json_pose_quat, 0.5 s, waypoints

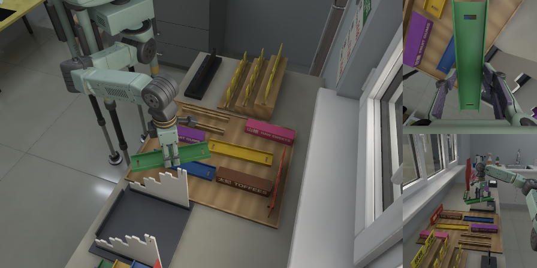R 717 -240 170, 1 1 -100, 86 -51 0, 53. Base. Camera 1171 -540 897, -47 44 -76, 69 73 0
{"arm": {"position": [0.717, -0.240, 0.170], "rotation": [0.002, -0.870, -0.493, -0.007], "gripper": 0.053}, "base": [0.000, 0.000, 0.000]}

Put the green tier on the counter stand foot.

{"arm": {"position": [0.665, -0.373, 0.171], "rotation": [0.011, -0.691, -0.722, -0.007], "gripper": 0.048}}
